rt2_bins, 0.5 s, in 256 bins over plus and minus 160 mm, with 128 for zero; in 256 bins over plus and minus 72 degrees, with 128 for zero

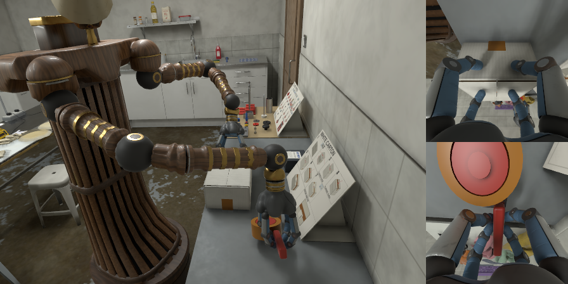R 885 -140 857, 15 -26 -95, 94 -26 22, 25, tips 0 -19 177, 27 3 176, 3 26 176, -16 -4 176. L 518 274 881, 19 -49 -85, 44 82 -37, 91, tips 0 55 179, 55 0 179, 0 -56 179, -55 0 179. Base. Camera 1067 -781 1544, -47 77 -43, 87 49 -7

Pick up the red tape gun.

0 117 124 180 129 122 133 242 129 128 128 127 125 127 127 129 128 128 130 128 128 128 128 128 128 128 136 128 128 128 128 128 128 128 129 128 127 128 128 128 128 128
